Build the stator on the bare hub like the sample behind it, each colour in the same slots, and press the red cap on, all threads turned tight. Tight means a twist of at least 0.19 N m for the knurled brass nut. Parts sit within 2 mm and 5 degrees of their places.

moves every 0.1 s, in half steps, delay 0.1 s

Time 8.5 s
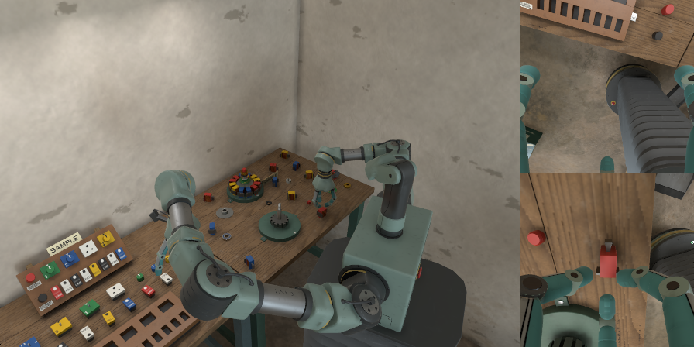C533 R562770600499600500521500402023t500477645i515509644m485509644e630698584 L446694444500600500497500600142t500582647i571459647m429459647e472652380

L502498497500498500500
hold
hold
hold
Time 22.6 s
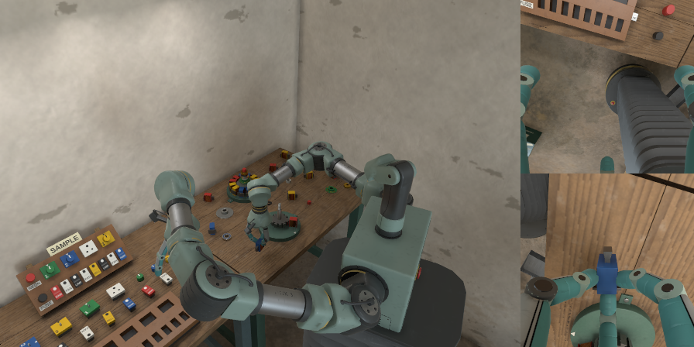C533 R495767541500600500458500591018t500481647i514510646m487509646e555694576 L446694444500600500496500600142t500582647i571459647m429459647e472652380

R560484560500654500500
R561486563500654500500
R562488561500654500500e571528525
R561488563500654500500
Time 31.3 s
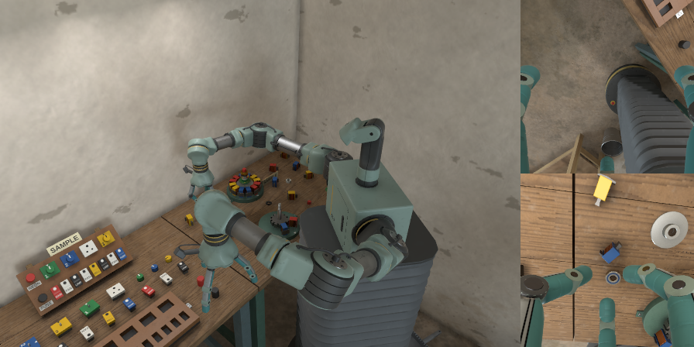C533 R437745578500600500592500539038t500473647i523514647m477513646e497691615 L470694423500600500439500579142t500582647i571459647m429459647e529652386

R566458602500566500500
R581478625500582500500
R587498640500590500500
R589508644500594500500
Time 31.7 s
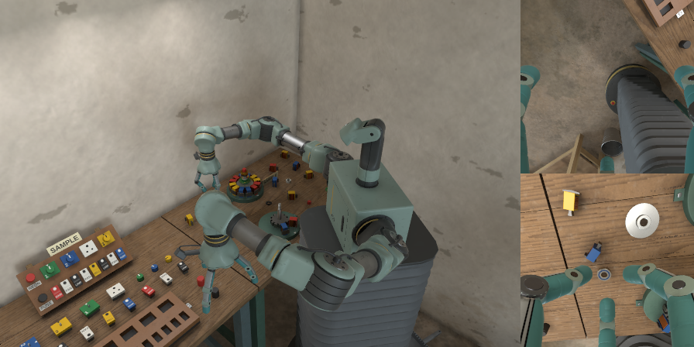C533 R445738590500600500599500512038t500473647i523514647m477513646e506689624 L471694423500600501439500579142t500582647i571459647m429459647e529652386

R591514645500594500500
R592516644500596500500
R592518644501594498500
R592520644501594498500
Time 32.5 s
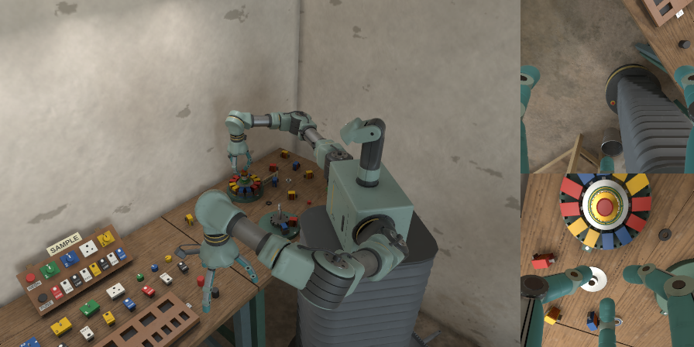C533 R472744635500600500563500423038t500473647i523514647m477513646e541694644 L471694423500600500439500579142t500582647i571459647m429459647e529652386

R591526643501594498500
R591528643501594498500
R591530643503594500500
R591534643503594500500
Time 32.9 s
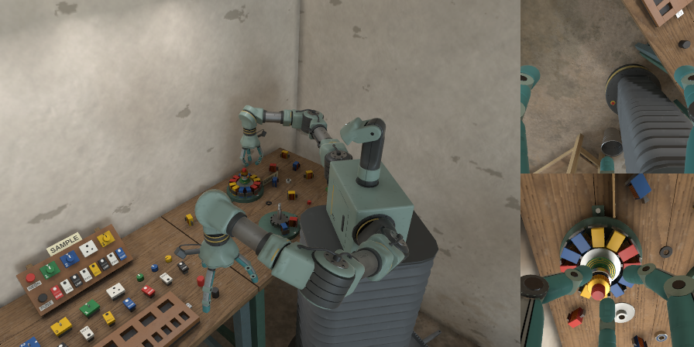C533 R485748657500600499519499402038t500473647i523514647m477513646e555694647 L471694423500600500439500579142t500582647i571459647m429459647e529652386

R590536640502592501500
R589540639502590501500e516510502 Le496502502
R583544627502584501500
R572550611503574500500
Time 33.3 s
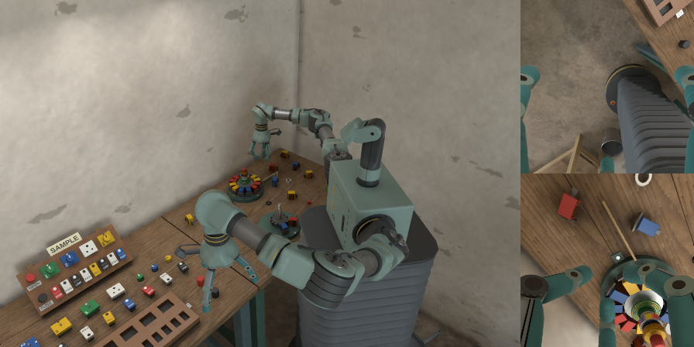C533 R498754679500600499470499405038t500473647i523514647m477513646e561694647 L471694423500600500439500579142t500582647i571459647m429459647e529652386

R557556585501558498500
R542560561501540498500
R525556536503524500500
R514546518502512501500
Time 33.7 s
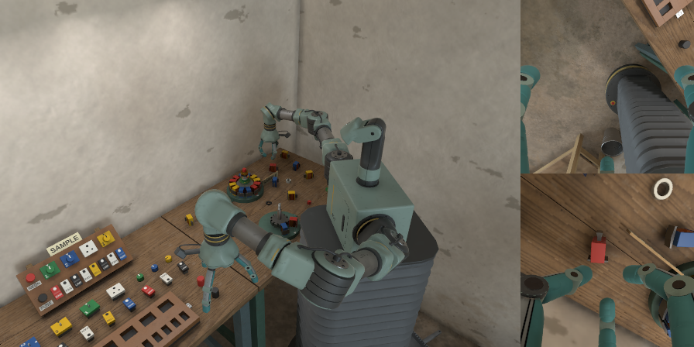C533 R508763694500600499439500421038t500473647i523514647m477513646e559696647 L471694423500600500439500579142t500582647i571459647m429459647e529652386

R507528508
R504514501
hold
hold
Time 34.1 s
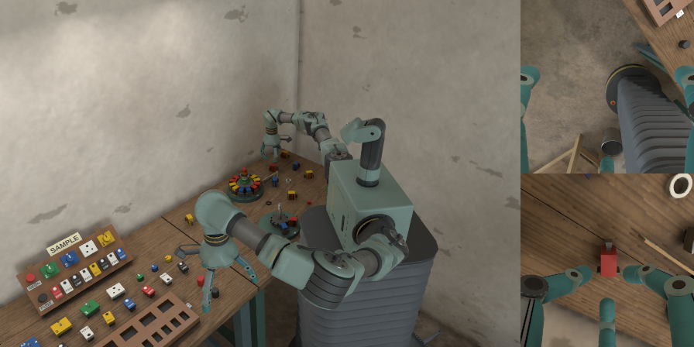C533 R509769697500600500435500424038t500473647i523514647m477513646e557696647 L471694423500600500439500579142t500582647i571459647m429459647e529652386

hold
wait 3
R501496496
hold
hold
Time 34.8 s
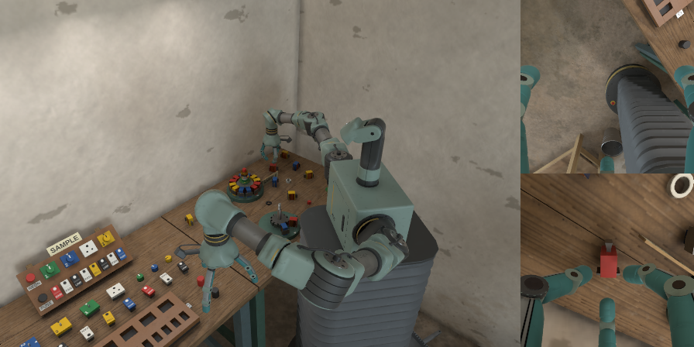C533 R509770697500600500435500424038t500473647i523514647m477513646e557696647 L471694423500600500439500579142t500582647i571459647m429459647e529652386

hold
hold
R502506497t500502499i498499499m502499499
R504516495t500506498i493496498m506496498
R504532495t500502500i498499500m501499500
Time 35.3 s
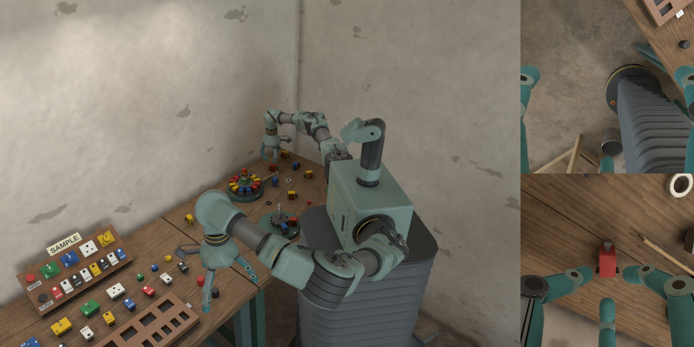C533 R509770696500600500435500424035t500475646i522513646m478513646e557696647 L471694423500600500439500579142t500582647i571459647m429459647e529652386

R505540496t500504499i495497498m505497498
R504538498t500500501i499499500m501500500
R502528497t500502501i499499501m501500501
Rt500503501i499499502m501500502
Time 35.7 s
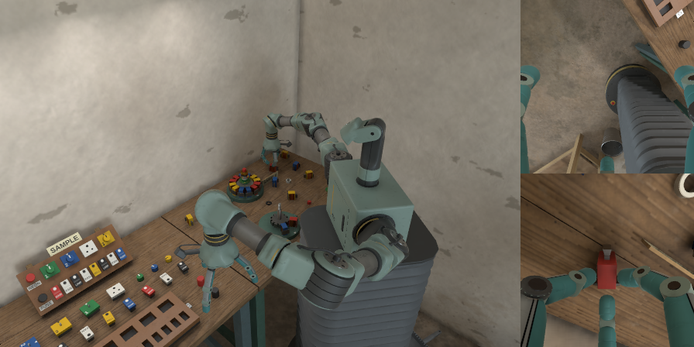C533 R509776696500600500435500424027t500478646i518511645m482511645e556697647 L471694423500600500439500579142t500582647i571459647m429459647e529652386

R502506497500502500500t500504500i498499501m502499501
Rt500505500i496498500m503498500
R501498498t500499500i500499500m504497500
Rt500499500m504498500
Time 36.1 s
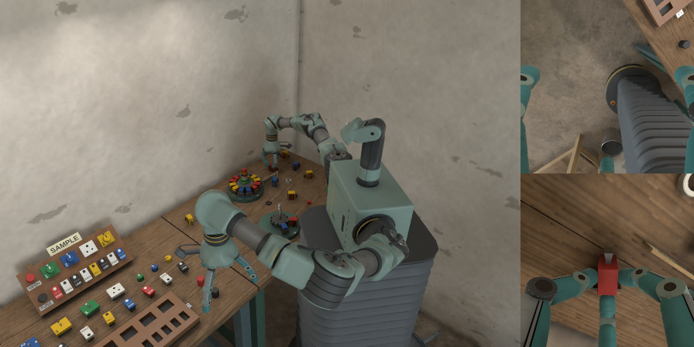C533 R509778696500600500434500425023t500481647i517511647m484510646e555697647 L471694423500600500439500579142t500582647i571459647m429459647e529652386

Rt500502499i499498499m501500500
Rt500508498i492496497m504498498
Rt500511496i487493494m508495495
Rt500512495i485491492m512492493
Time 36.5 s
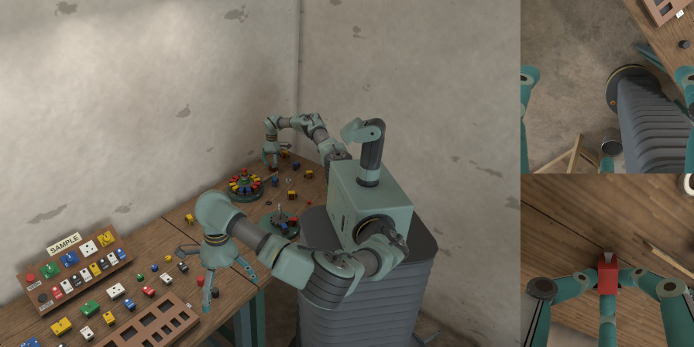C533 R509778696500600500434500425021t500482647i517511647m486509646e554698646 L471694423500600500439500579142t500582647i571459647m429459647e529652386

Ri486490492
R502492497i487490493m511493494
R502478497t500508497i492492496m506496497
R503460490
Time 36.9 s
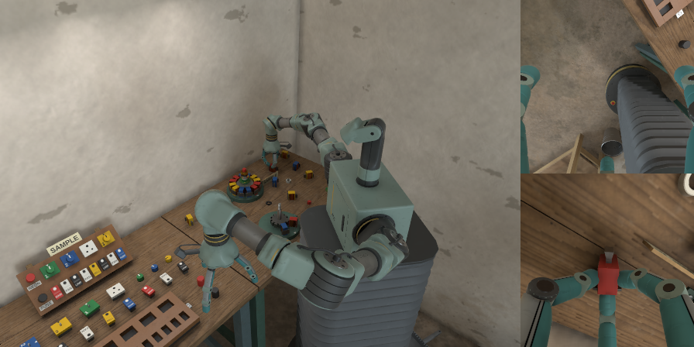C533 R509778696500600500434500425018t500482647i515511646m487508646e554698646 L471694423500600500439500579142t500582647i571459647m429459647e529652386

R499438462t500508496
R497424428
R492426387502502501500t500510495i490491494m507496496e585490503
R488436356t500511495i488489493m509495495e580494500
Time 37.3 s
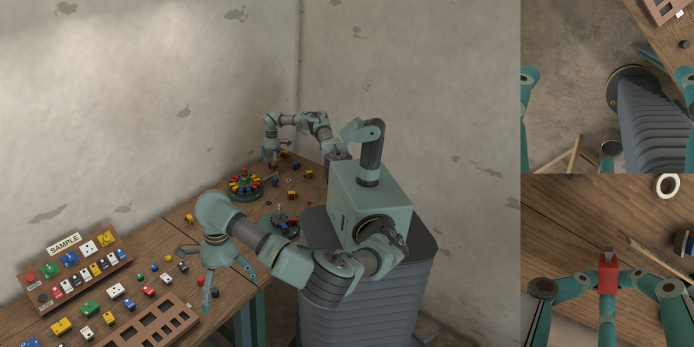C533 R508770690500600499434500425019t500482647i515511647m487508646e561696647 L471694423500600500439500579142t500582647i571459647m429459647e529652386

R485450334t500512495m510494495e567500497
R482462320500502500500m509494495e547502498
R483472312i488489493e527502498
R484478308e506504499
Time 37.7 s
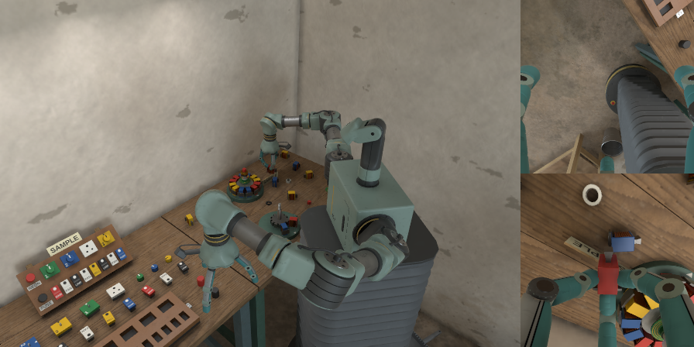C533 R506763666500600501433500425018t500482647i515510646m487508645e573695647 L471694423500600500439500579142t500582647i571459647m429459647e529652386

R484482308498502499500e484504501
R485484306e466504502
R485486306e446504502
R484488308i488488492e424504501
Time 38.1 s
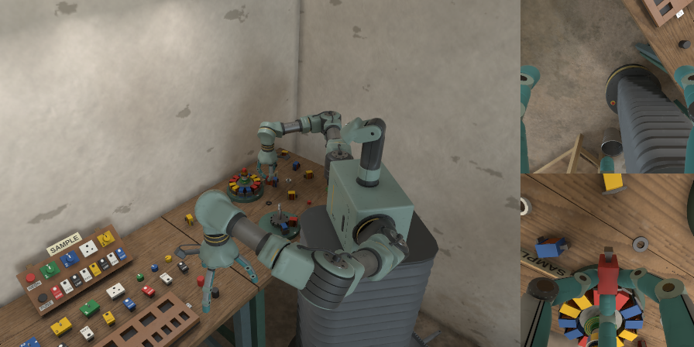C533 R503760637500600501432501426018t500482647i515510646m487508645e573696647 L471694423500600500439500579142t500582647i571459647m429459647e529652386

R484492311
R484494314497502500500
R487500328
R489506344
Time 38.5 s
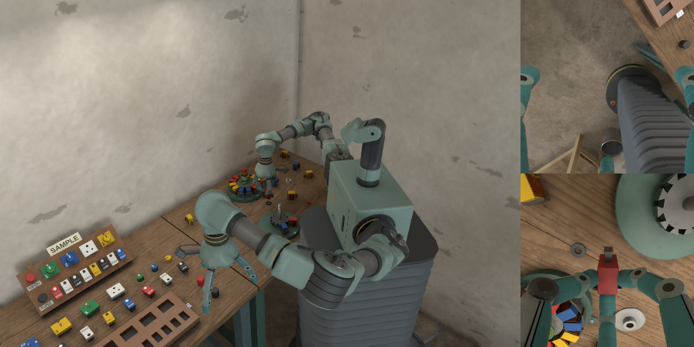C533 R500760609500600501432501426018t500482647i515510646m487508645e561696647 L471694423500600500439500579142t500582647i571459647m429459647e529652386

R492516374
R494528401i489487493
R498534436
R499534464
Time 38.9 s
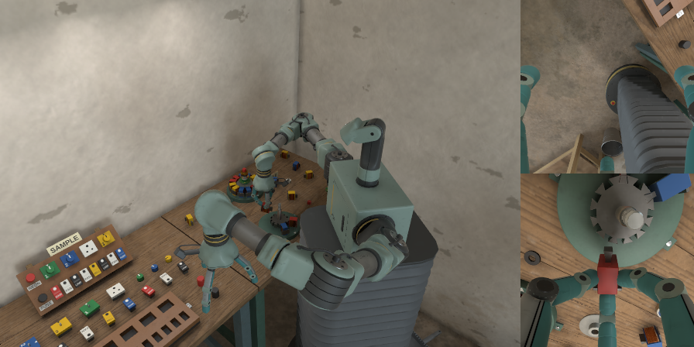C533 R498763589500600500432500427018t500482647i516510646m487508645e544696644 L471694423500600500439500579142t500582647i571459647m429459647e529652386

R502524484500500500500m508495496
hold
hold
hold
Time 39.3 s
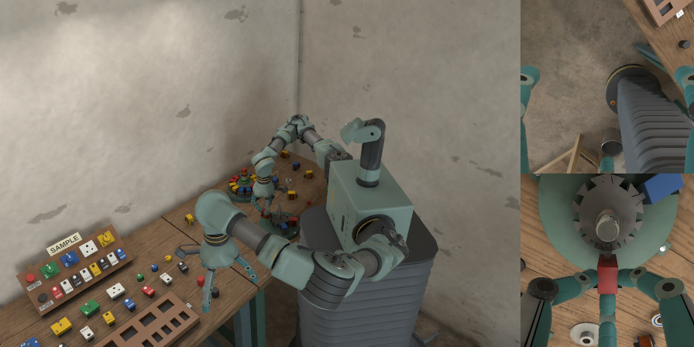C533 R498767586500600500432500427018t500482647i516509646m488508645e539697643 L471694423500600500439500579142t500582647i571459647m429459647e529652386

hold
Rt501512494m506495496
hold
hold
R502496501
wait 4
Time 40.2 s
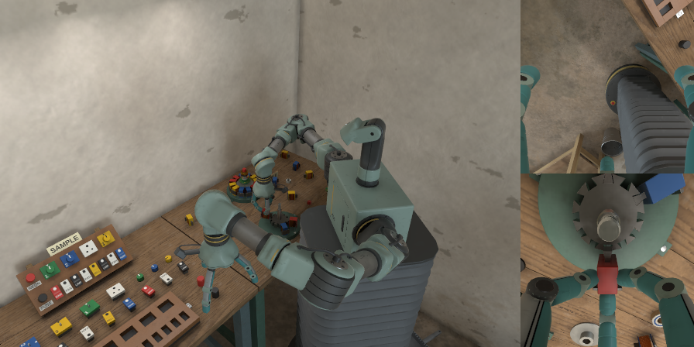C533 R498767587500600500432500427018t500482647i516509646m487507645e539697643 L471694423500600500439500579142t500582647i571459647m429459647e529652386

R500500500498500499500
R498504499498500496500t501512494i488488492m505495497
R498508499
R500510500
R503510500
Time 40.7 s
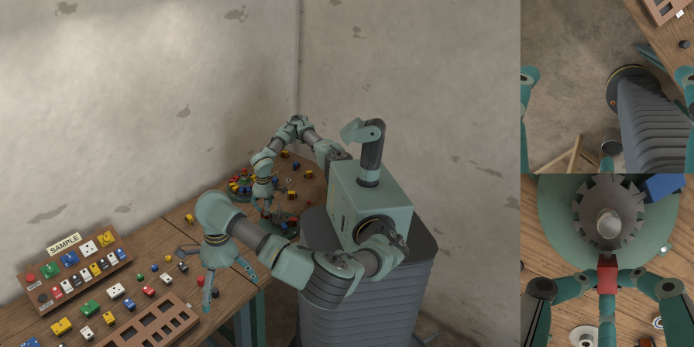C533 R498768587502600499432501427018t500482647i516509646m487507645e538697643 L471694423500600500439500579142t500582647i571459647m429459647e529652386

R504510498
R504510498
R504510498
R503510500
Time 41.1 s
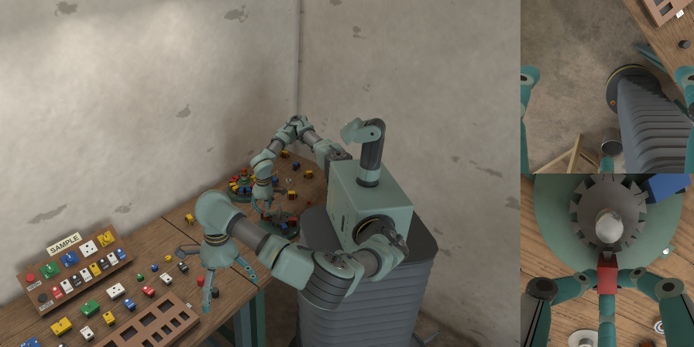C533 R498770587502600499432501427018t500482647i516509646m487507645e538697643 L471694423500600500439500579142t500582647i571459647m429459647e529652386

R501510498t501513494
R501510498t501513494m504496497
R503510500
R503506500
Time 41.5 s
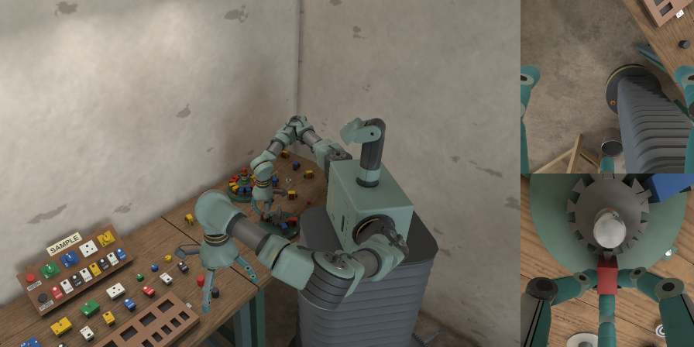C533 R498772587502600499432501427018t500482647i516509646m487507645e537698642 L471694423500600500439500579142t500582647i571459647m429459647e529652386

hold
hold
hold
Rt501510495i490491494m504497498
Rt500504498i497496498m501499499
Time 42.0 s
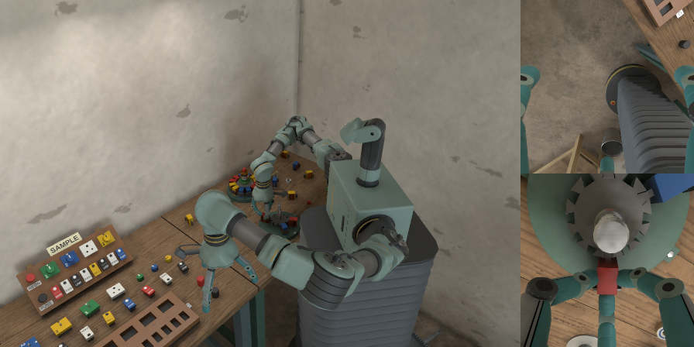C533 R498773587502600499432501427018t500482646i515510646m487507645e537698642 L471694423500600500439500579142t500582647i571459647m429459647e529652386

R501492498t500499500i501500500m499500500
R501486498
R498472499t500498500i501500500m498501500
R490460500500504500500t500497500i502501500m497502500
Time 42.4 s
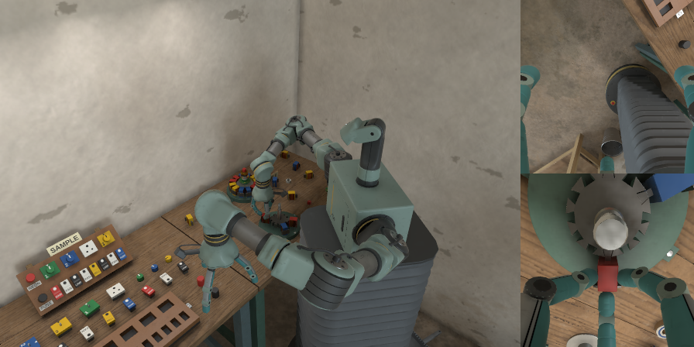C533 R498772587502600499432501427022t500480647i517511647m486507645e537698642 L471694423500600500439500579142t500582647i571459647m429459647e529652386

R458452503500514500500t500493500i506503500m493504501
R418454506502524501500m494504501
R376464509502536501500m495504501e421488469
R346476509502544501500e401488459
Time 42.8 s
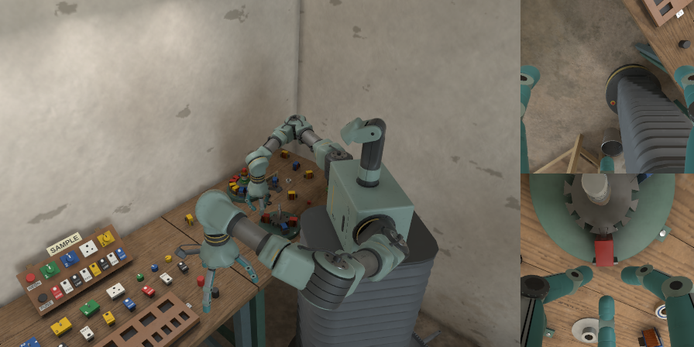C533 R491766587502600499427501432034t500474647i522513647m479511646e535697642 L471694423500600500439500579142t500582647i571459647m429459647e529652386

R329486512500550503500e391490446
R323494513500552503500m499501500
R320498513502552504500
R320500513502552504500
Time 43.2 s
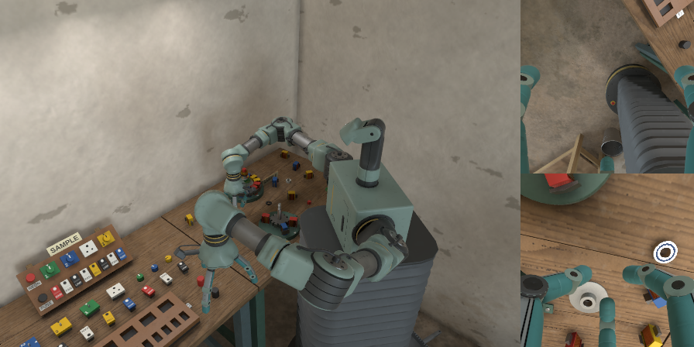C533 R465764589502600499412501453037t500473647i523514647m477513646e521695635 L471694423500600500439500579142t500582647i571459647m429459647e529652386

R323504513502552504500
R329506512502550504500
R342508511502548504500
R357510511502542504500
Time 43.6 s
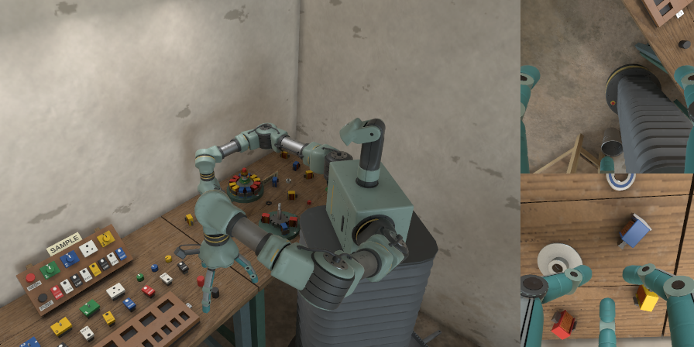C533 R437765591501600500402501478038t500473647i523514647m477513646e503696622 L471694423500600500439500579142t500582647i571459647m429459647e529652386

R383510510502536504500
R407514508500528503500
R436516505502520501500
R460518503502512501500
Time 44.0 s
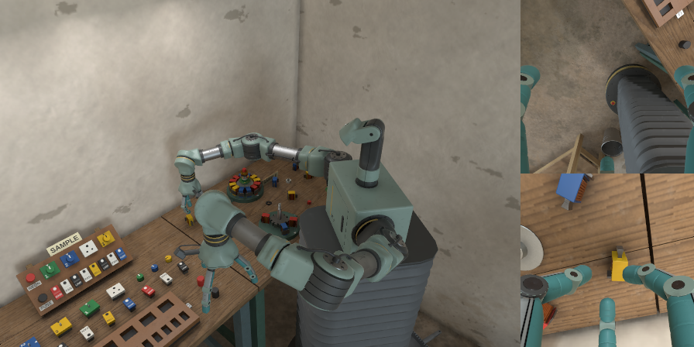C533 R418767593500600500400500497038t500473647i523514647m477513646e490699605 L471694423500600500439500579142t500582647i571459647m429459647e529652386

R482514501
hold
hold
hold
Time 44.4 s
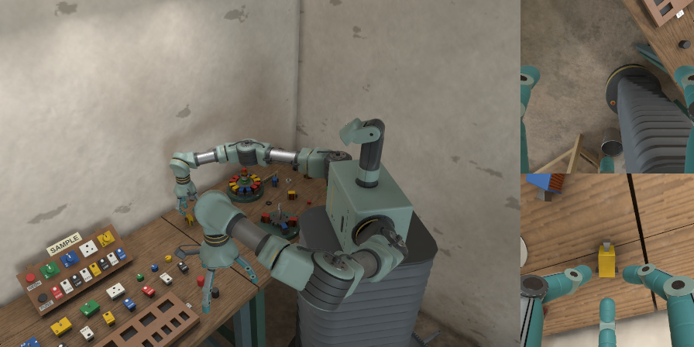C533 R414770593500600500400500501038t500473647i523514647m477513646e485701597 L471694423500600500439500579142t500582647i571459647m429459647e529652386

hold
hold
hold
R506496499
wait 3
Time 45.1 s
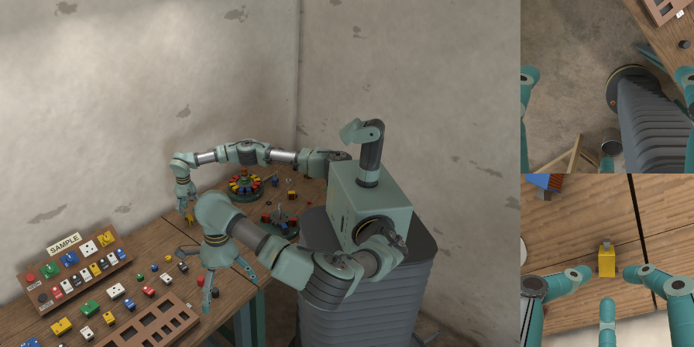C533 R414770593500600500400500501038t500473647i523514647m477513646e485701597 L471694423500600500439500579142t500582647i571459647m429459647e529652386

R506506499500502500500t500502500i498498500m502499500
R505518496t500504499i496497499m504498499
R505534496t500502500i499499500m501499500
R505542496t500504499i496498499m504498499
R506540499t500499500i501500500m499500500
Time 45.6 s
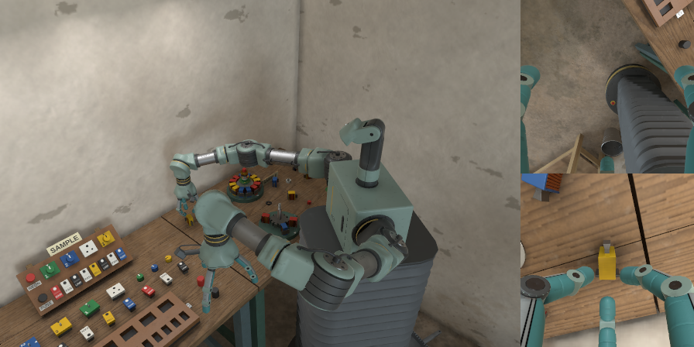C533 R414772593500600500400500502032t500476646i521512646m479512646e485702596 L471694423500600500439500579142t500582647i571459647m429459647e529652386

R506530499t500503501i497498501m502499501
Rt500504501i497498501m502498501
R504506498500498503500i496498500
R504500498t500506500i495497500m504497500
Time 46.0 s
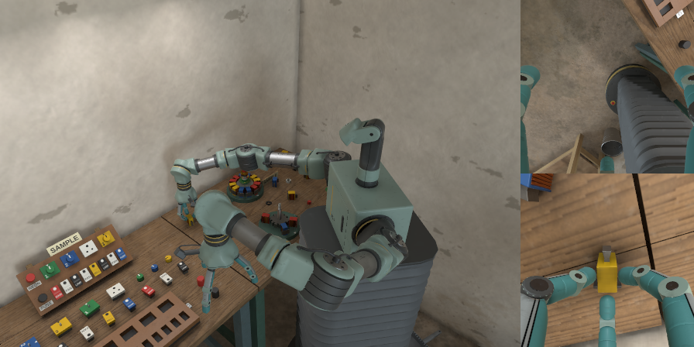C533 R415778593500600500400500502027t500479647i518511647m481511647e485706595 L471694423500600500439500579142t500582647i571459647m429459647e529652386

Rt500501500i499499500m505498500
R504498501500498500500t500500499m505498500
Rt500504498i497497498m501499499
Rt500509497i491494496m505497497
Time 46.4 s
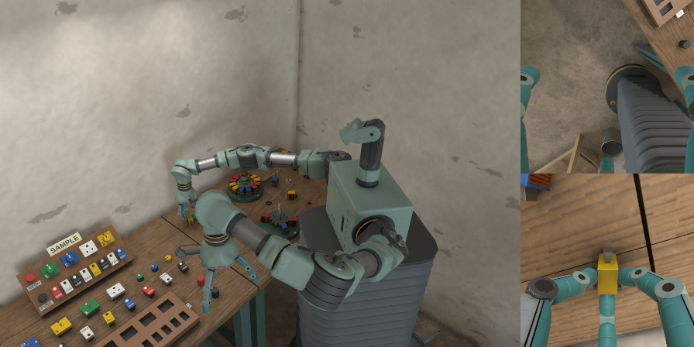C533 R415778593499600500400499501023t500480647i517511648m485509647e485706596 L471694423500600500439500579142t500582647i571459647m429459647e529652386

Rt500512495i486492493m509494494
R504496498t500513494i484490491m513492493
Ri485489491
Rt500510496i488490493m510494495
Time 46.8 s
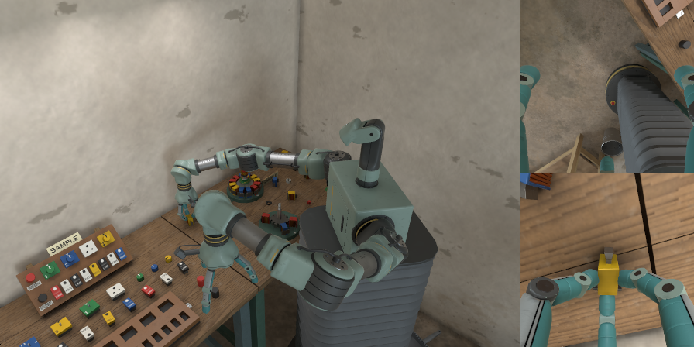C533 R414778593499600500400499500019t500483646i515511647m486508646e485706595 L471694423500600500439500579142t500582647i571459647m429459647e529652386

R506492499t500509497i490491495m507496497
R507480498i490490495
R511462498500498500500
R529440494500490500500i490490494
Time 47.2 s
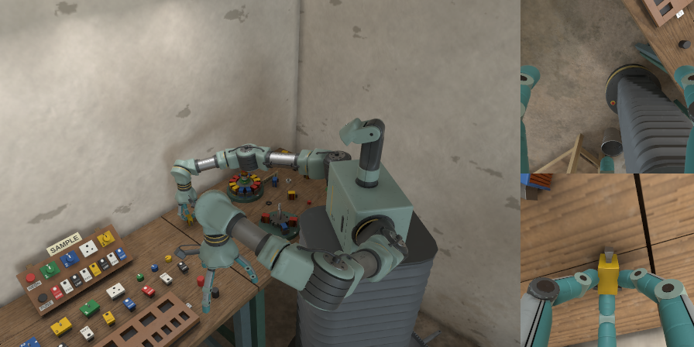C533 R415778593499600500400499500019t500482647i515511647m486508646e485706595 L471694423500600500439500579142t500582647i571459647m429459647e529652386

R553426490500478500500
R584428485500464500500t500511495i489489493m509495495
R610438480500452500500i488488492m510495494
R631452478500442500500t500513494i486487491m511494494
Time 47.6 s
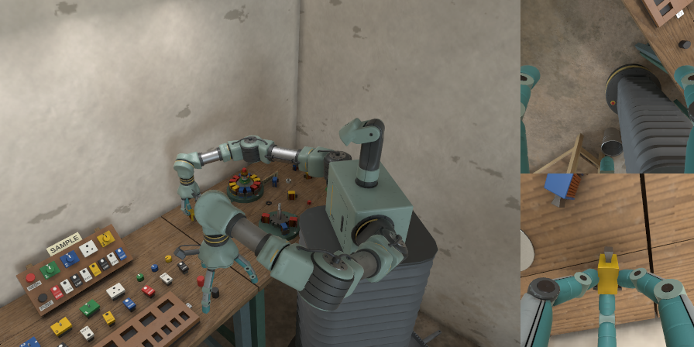C533 R420769592499600500400499492019t500482647i515511647m486508646e490700605 L471694423500600500439500579142t500582647i571459647m429459647e529652386

R648462473498434499500
R660470470498428499500
R666474469498424499500i487488492
R670478467500424497500
